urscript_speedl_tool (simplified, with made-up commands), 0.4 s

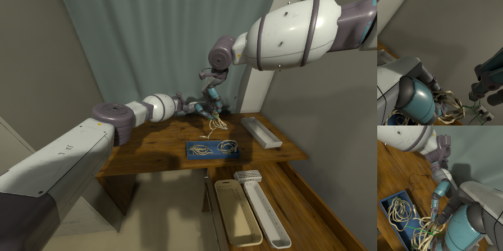R 132 290 555, 35 93 -13, -38 27 89, 17, tips 21 32 153, 23 85 155, 9 54 93. L 137 373 606, 52 21 -83, -85 8 -52, 0, tips 23 -51 151, 30 -67 153, 6 -67 151. Base. Head 0 36. Camera 750, 0 58 81, 100 0 0

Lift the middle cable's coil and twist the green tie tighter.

right: speedl(in_tool([-0.014, -0.013, -0.026, 0.00, 0.00, 0.01]), a=5)
right: rq_move(218)
right: set_thumb([0.000, 0.000, 0.000])
right: set_index([0.000, 0.000, 0.000])
right: set_middle([0.000, 0.000, 0.000])
left: speedl(in_tool([0.000, 0.000, 0.000, 0.00, 0.00, 0.00]), a=5)
left: rq_move(255)
left: set_thumb([0.000, 0.000, 0.000])
left: set_index([0.000, 0.000, 0.000])
left: set_middle([0.000, 0.000, 0.000])
set_base([0.000, 0.000, 0.000])
set_head([0.00, 0.00])
